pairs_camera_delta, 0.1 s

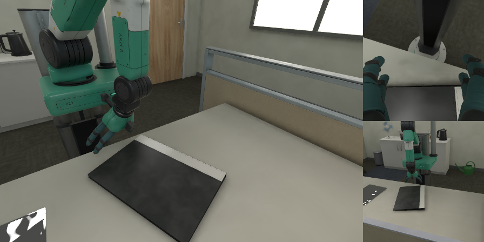R -245 51 644, -48 56 68, 55 -42 73, 126, tips 18 -74 146, 18 74 146, -18 74 147, -18 -74 146. Camera 447, 3 -86 -52

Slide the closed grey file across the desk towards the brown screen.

position x=+0 y=+0 z=+0 rotation rx=+0.4 ry=+0.0 rz=+0.4 thumb thumb_x=+0 thumb_y=+0 thumb_z=+0 index index_x=+0 index_y=+0 index_z=+0 middle middle_x=+0 middle_y=+0 middle_z=+0 ring ring_x=+0 ring_y=+0 ring_z=+0
